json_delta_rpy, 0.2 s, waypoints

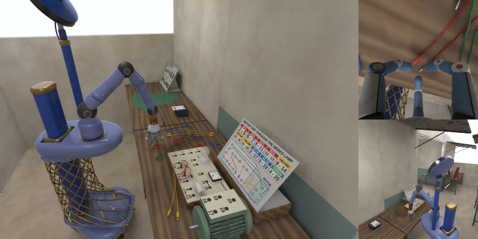R 428 161 46, 0 -1 -100, 18 -98 1, 29, tips 0 -22 133, 19 11 132, -19 11 133. Base. Camera 641 -1081 909, -2 88 -48, 100 3 1

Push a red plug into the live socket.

{"arm": {"position": {"x": 3.3, "y": 0.1, "z": -15.7}, "rotation": {"roll": 0.1, "pitch": 0.3, "yaw": 0.3}, "thumb": {"thumb_x": 0.0, "thumb_y": -0.8, "thumb_z": 0.2}, "index": {"index_x": 0.4, "index_y": 0.1, "index_z": 0.2}, "middle": {"middle_x": 0.1, "middle_y": 0.4, "middle_z": 0.0}}}
